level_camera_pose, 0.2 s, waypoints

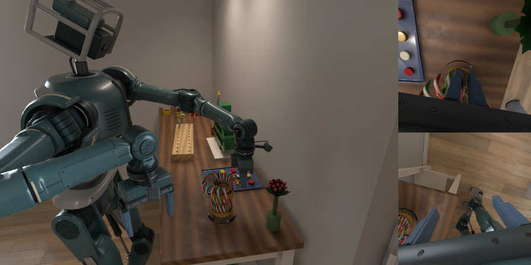R -129 438 483, 0 100 0, -80 0 -60, 96. L 143 539 770, 1 100 0, -2 0 -100, 12. Base. Camera 679, -1 40 92, 100 3 0
R468610371500600500420500440096 L536635442501600500498500400012 B500500500

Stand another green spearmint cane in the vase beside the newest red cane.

R468610371501600500420500440096 L536634442501600500498500400023
